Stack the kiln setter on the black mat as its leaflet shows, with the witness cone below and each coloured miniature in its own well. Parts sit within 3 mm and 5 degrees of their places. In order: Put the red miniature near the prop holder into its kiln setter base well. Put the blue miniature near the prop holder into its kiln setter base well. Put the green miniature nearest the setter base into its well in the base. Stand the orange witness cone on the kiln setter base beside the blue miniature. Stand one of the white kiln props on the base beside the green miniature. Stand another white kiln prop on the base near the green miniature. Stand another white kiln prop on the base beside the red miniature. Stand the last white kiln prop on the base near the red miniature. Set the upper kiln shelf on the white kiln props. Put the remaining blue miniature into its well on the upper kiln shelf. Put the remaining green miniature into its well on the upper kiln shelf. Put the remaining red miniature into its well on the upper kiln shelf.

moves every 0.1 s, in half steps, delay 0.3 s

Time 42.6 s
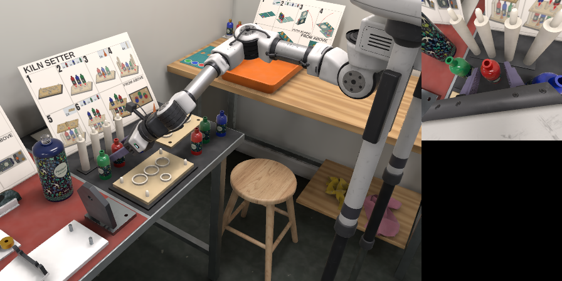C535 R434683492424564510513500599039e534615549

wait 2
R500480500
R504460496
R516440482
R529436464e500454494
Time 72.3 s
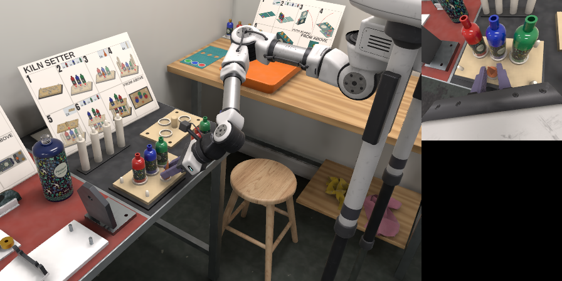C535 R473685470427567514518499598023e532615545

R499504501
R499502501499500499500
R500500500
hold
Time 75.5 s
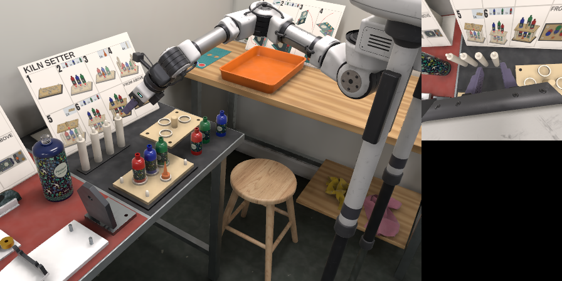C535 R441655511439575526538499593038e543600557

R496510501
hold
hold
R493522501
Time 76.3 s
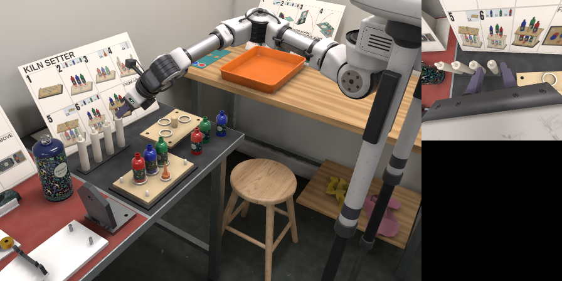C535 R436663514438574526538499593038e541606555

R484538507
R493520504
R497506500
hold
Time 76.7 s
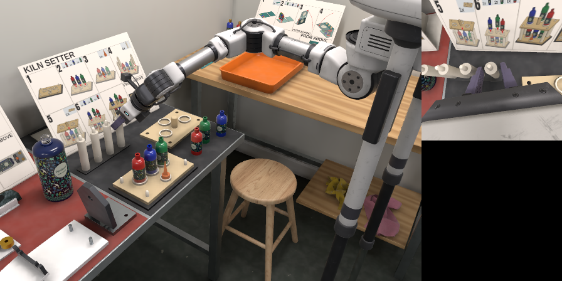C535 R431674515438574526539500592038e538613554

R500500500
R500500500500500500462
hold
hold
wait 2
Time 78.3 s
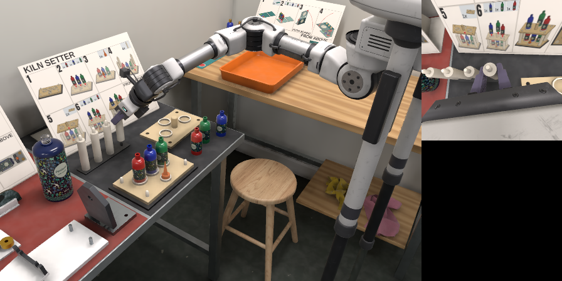C535 R432665515438574527540500591023e539608554

R589472463501526499500
R593486462501526499500
R592496460499526499500
R577514465499522499500
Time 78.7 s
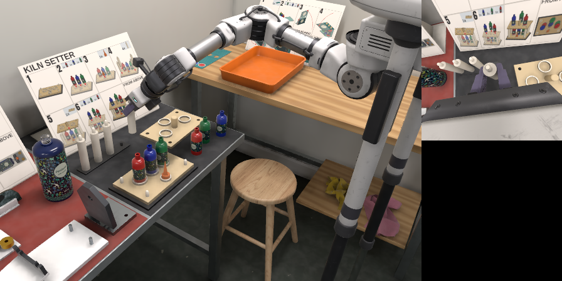C535 R445657510442574534551501586023e541602554

R557528473501516499500
R533540485501510499500
R514538492
R504526499
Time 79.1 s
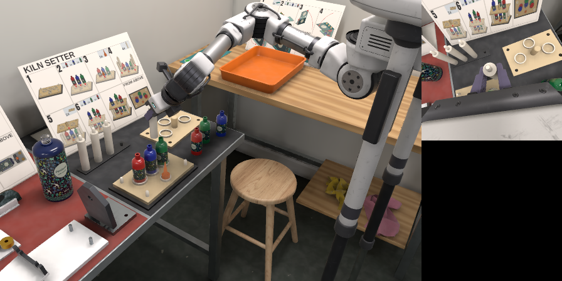C535 R463659502449574544566500575023e539600552

R500512500
hold
hold
hold
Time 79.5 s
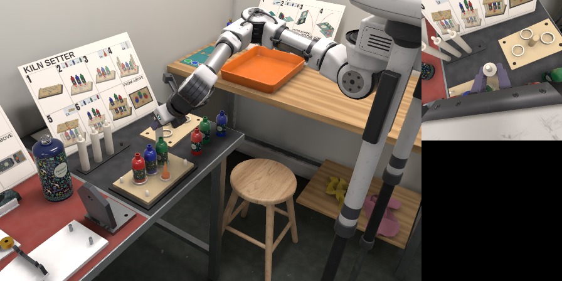C535 R465664501450574545567500574023e538603552

R501502501
R504506502
R504510502
R501512501
R500512500
R499510499
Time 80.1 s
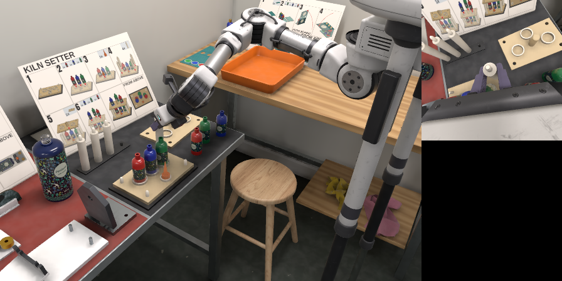C535 R466665501450574545567500574023e538604552

R499510499e499500499
R500510500e499500499
R500510500e499502499
R500512500
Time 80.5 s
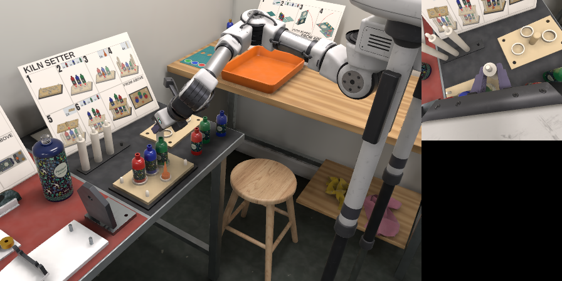C535 R466668502451574545567500574023e538605552

R500512500
R501510499
R501508499
hold
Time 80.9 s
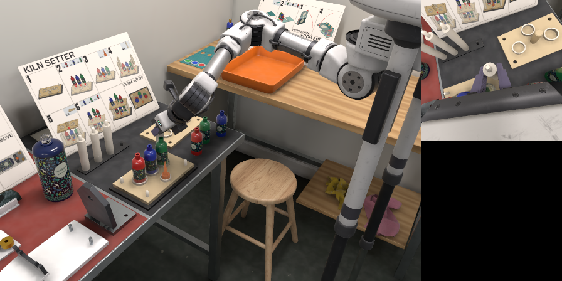C535 R466670502451574545567500574023e537605552

hold
R500502500500500500515
hold
hold
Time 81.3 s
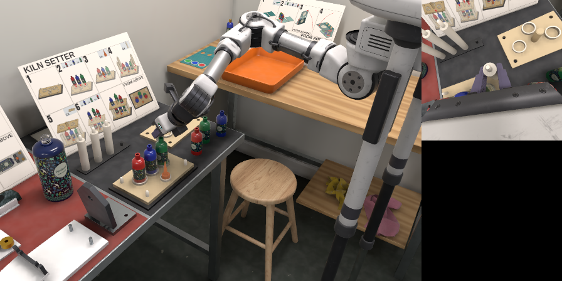C535 R466671501450574545567500574023e537606551

hold
hold
hold
hold
hold
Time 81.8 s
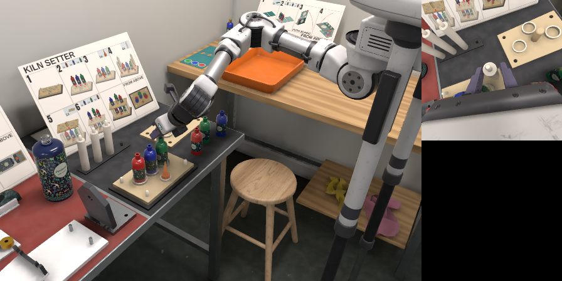C535 R466672501450574545567500574038e537606551

R504482496
R510462490
R509438483500496500500
R501426480501490501500
R475422485503484503500
R446432493503482503500
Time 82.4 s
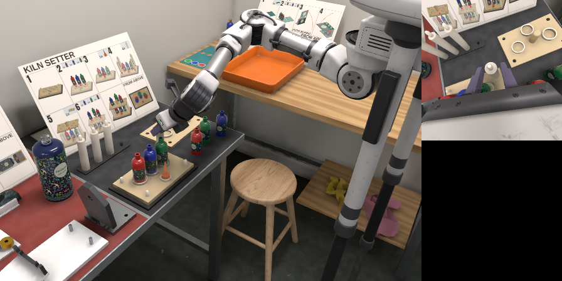C535 R467664499450574545566500575038e538603551

R421448503503480503500
R406466509501478504500
R401488514501476504500
R402508516503478506500
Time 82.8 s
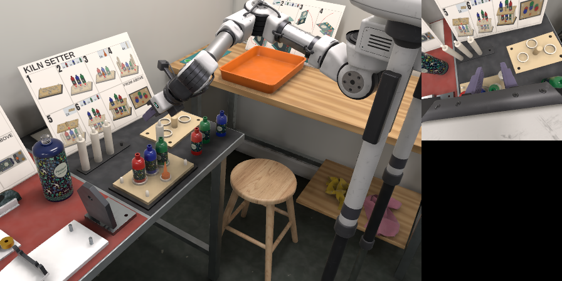C535 R460651497444572540558499581038e539597551

R416532516503480506500
R433550514501484504500
R457550513500490503500
R476540506
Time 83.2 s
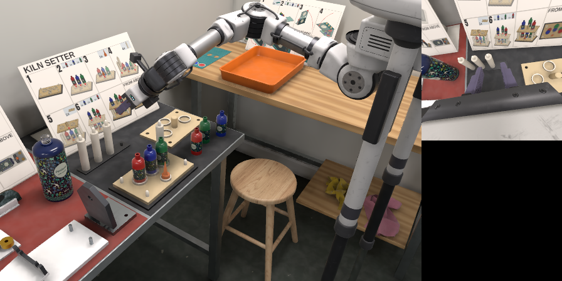C535 R439649500436570532545500590038e537598549

R489524503
R496514501500498500500
hold
hold
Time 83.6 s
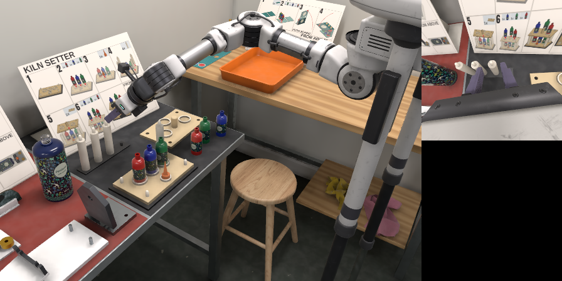C535 R431658502434569528539500592038e535605548

hold
R490520504
R480540508
R474554511
R474556511500498500500
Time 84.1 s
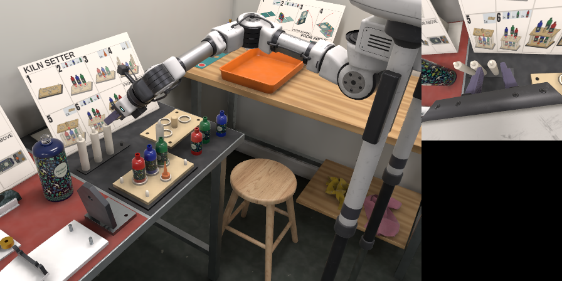C535 R431659502433569528538500592038e534607548

R479548509e492524491
R484536507e493514490
R491518503
R499508501
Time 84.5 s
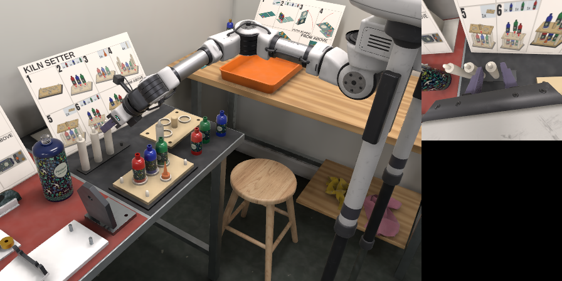C535 R425670505433569527538500593038e532613546

hold
hold
R500502500501500499462
hold
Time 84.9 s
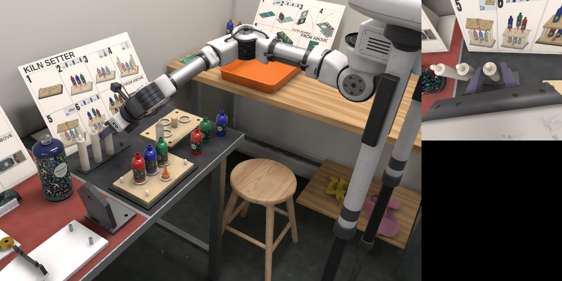C535 R424674505433569527537500593038e532614545

hold
hold
hold
hold
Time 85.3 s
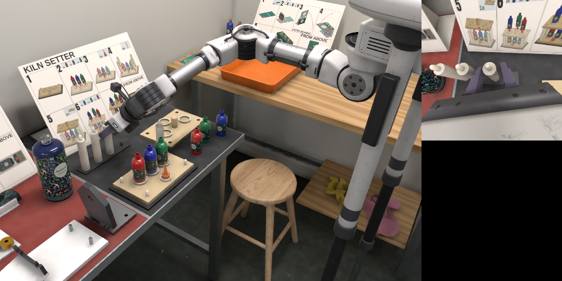C535 R424674505433569527537499593038e532614545

hold
hold
R500482500e500484500
R500464500e501476501
R500442500e501468501
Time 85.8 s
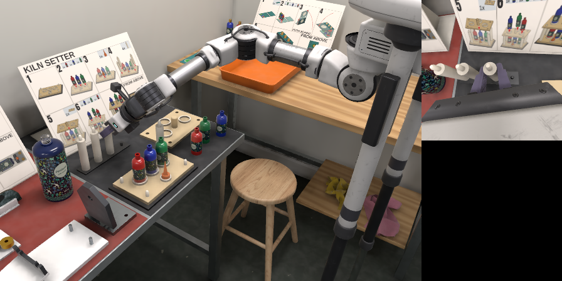C535 R424674505433569527537499593023e532614545

R504432499500502500500e506464503
R511414497e511450506
R523406495499502501500
R540404490500502500500
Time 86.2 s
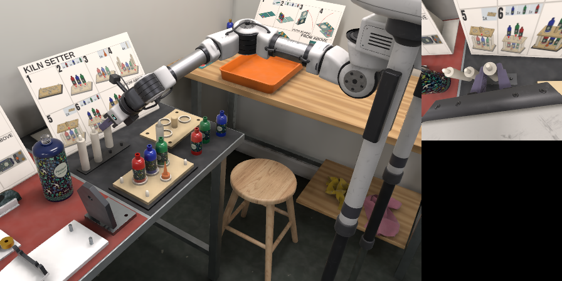C535 R424665505433569528538499593023e532610545

R557416485500504500500
R574434479500504500500
R588452474500504500500
R597472472500504500500
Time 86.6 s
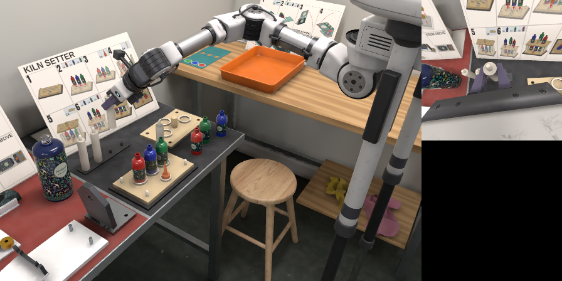C535 R431646504434569528539500592023e535599547

R603488472500504500500e528470518
R603502472500504497500e524474513
R603512469500504497500e518482510
R601524470500506500500e510494507
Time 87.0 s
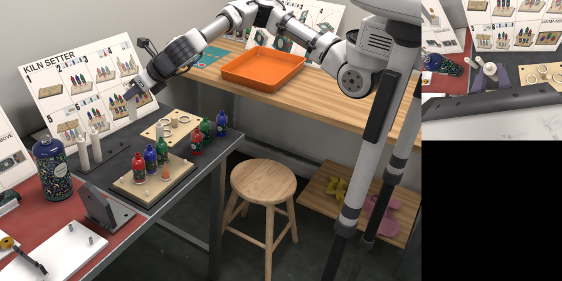C535 R452638498434569530542500591023e543589553

R597536472e503500503
R587554476499504499500e496510501
R574570477
R553582483499504499500
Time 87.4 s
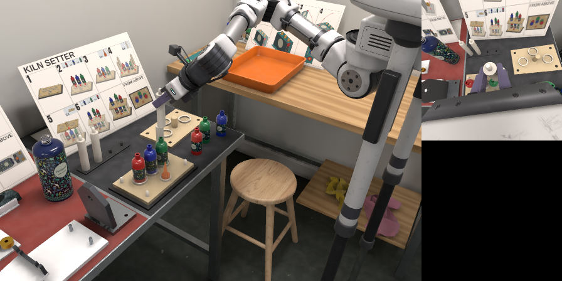C535 R473643492435569533544499590023e546586555

R533582488
R516566493
R506546497
R501526499
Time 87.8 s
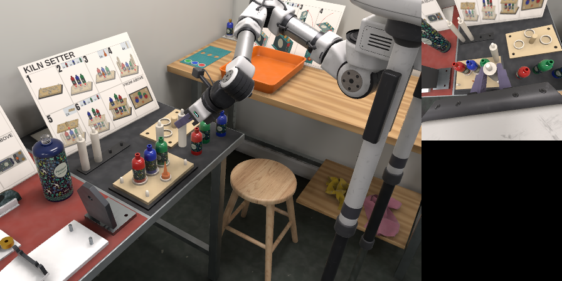C535 R484656489437570534546500589023e543591554

R500512500
hold
R500500500
hold
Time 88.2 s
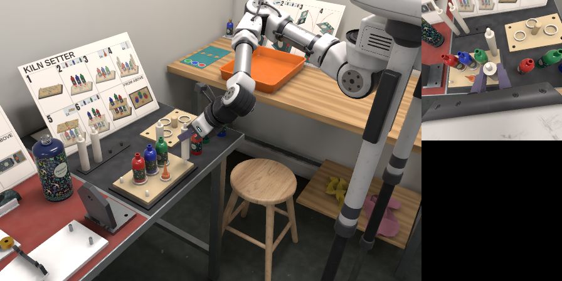C535 R486665488437570533546500589023e540597553

hold
R500502500
R500506503
R500510503
R500510500
R500508500
R500508500
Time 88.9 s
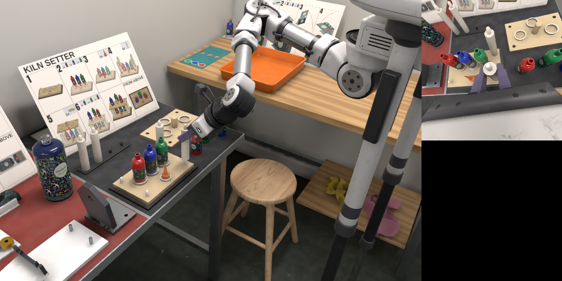C535 R486666488437570533546500589023e540597553

R500510500
R500510500
R500510500
R501510499
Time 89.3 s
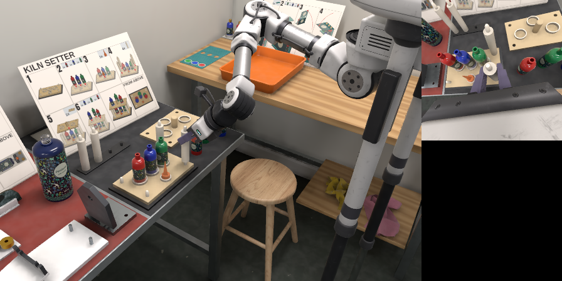C535 R486668488437570533547500589023e540599553

R501510499
R500508500
R500506500
hold
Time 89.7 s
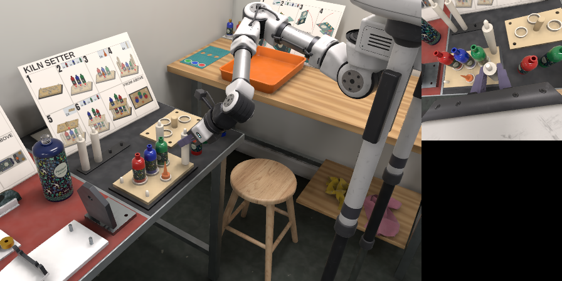C535 R486670488437570533547500589023e539600552

hold
hold
R500500500501500501523
hold
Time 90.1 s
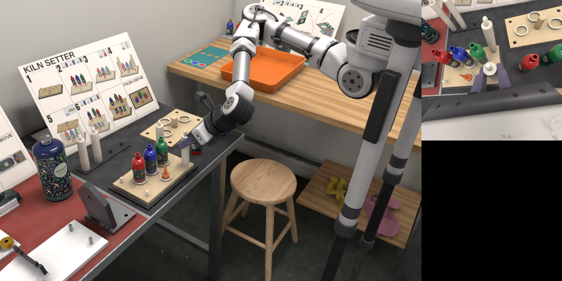C535 R486671488437570533546500589023e539600552

hold
hold
hold
hold
hold
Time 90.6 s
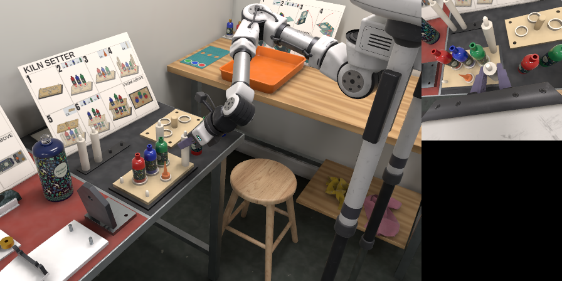C535 R486671488436569534546499589028e539600552

hold
hold
R507482496
R514462492500498500500e507472499
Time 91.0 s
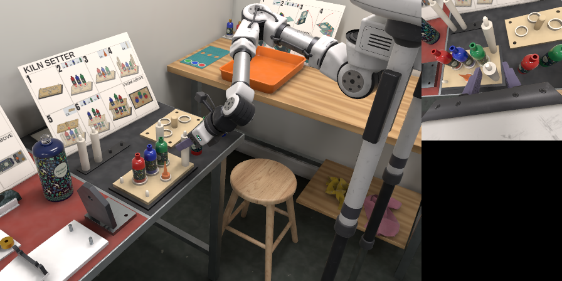C535 R486671488436569534546499589046e539600552

R507444490500492500500
R493436493500486500500
R463440502501480501500
R432450512500474503500
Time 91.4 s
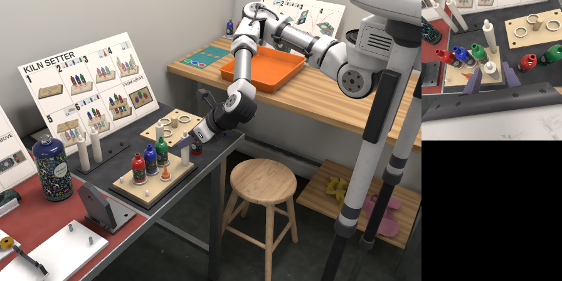C535 R487668487436569533546499589046e539598552

R410464519500470503500
R402474521501466504500
R399484521501464504500e525502523
R399490521500464506500
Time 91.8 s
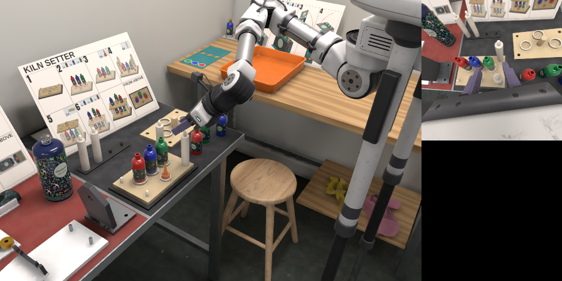C535 R478655488431569523531500595046e547591558

R402494521500462506500
R402498521500462506500
R399504521500464503500
R399510518500466503500e481516488
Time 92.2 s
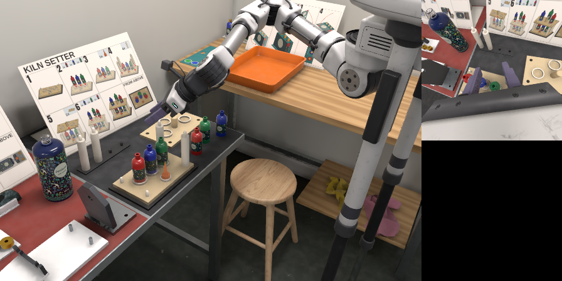C535 R460651491426567507509499600046e551592561

R405522513500470503500e471520481
R419530508500476503500e468526478
R443536501499484501500e471532481
R468534498499492501500e479528487
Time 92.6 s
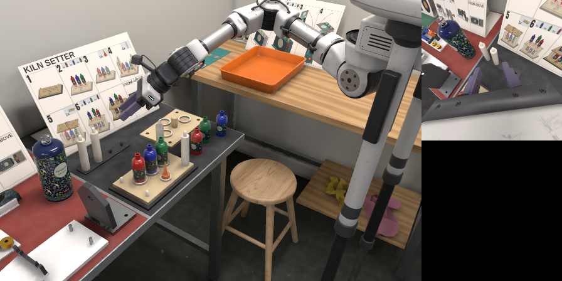C535 R436652496425565486481499598046e547597560

R486524497500496500500e486518491
R493514498e492510494
Re497502497
hold
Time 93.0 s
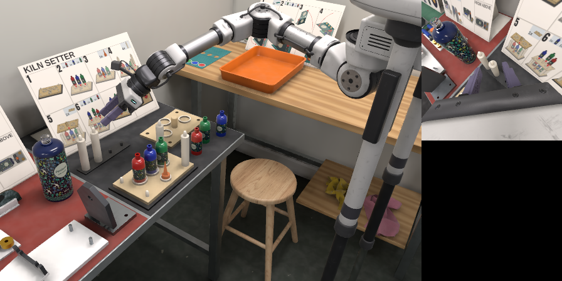C535 R425657496426564478471500596046e543602557

hold
hold
R490520495
R479542492
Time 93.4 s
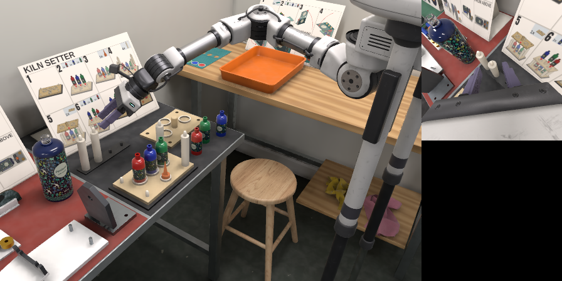C535 R425659496427564478470499596046e542602556

R472556491
R471558489
R475548491
R480536494
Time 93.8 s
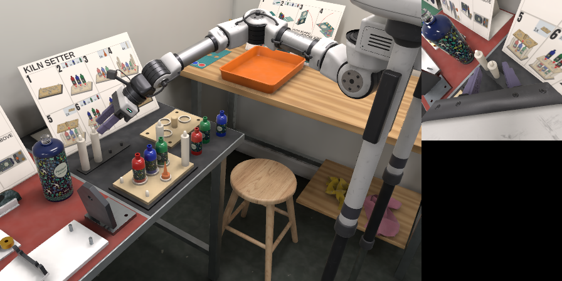C535 R422664495427564478470499596046e540605555

R490520498
hold
hold
hold
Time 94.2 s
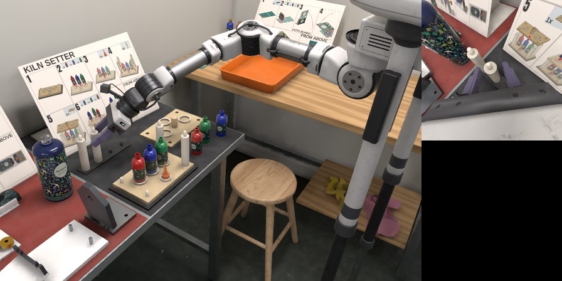C535 R417673493427564478470500596046e536613551

R500500500500500500460
R500500500500500500460
R500500500500500500460
hold
R500500500500500500463
hold
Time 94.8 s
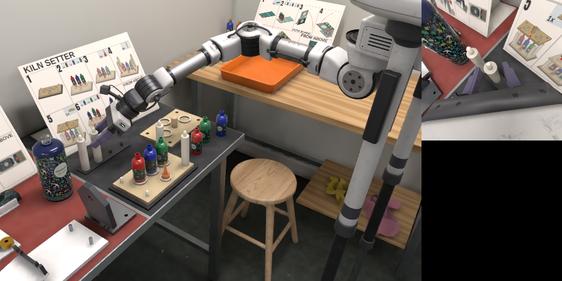C535 R417673493426564478470500596044e536613550

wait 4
R500484500
R500466500
R504446496500502500500e504464502
R510436488499504501500e508454503
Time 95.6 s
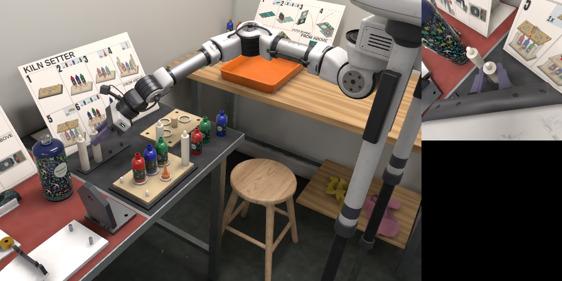C535 R417673493427564478470500596023e536613550

R526438467499506501500
R542448449500508500500
R554462432500510500500
R560472424500512500500
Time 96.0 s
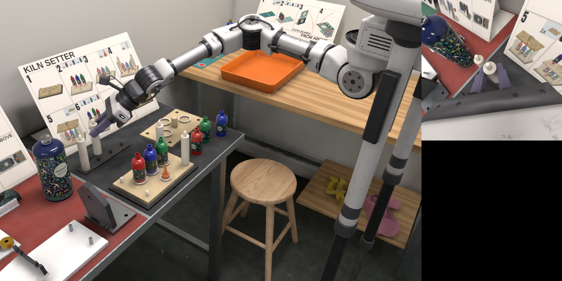C535 R419662492426563479472500596023e537605551

R563486421500512500500
R563494424500512500500e485492478
R554512435500510500500e481498474
R541528447500508500500
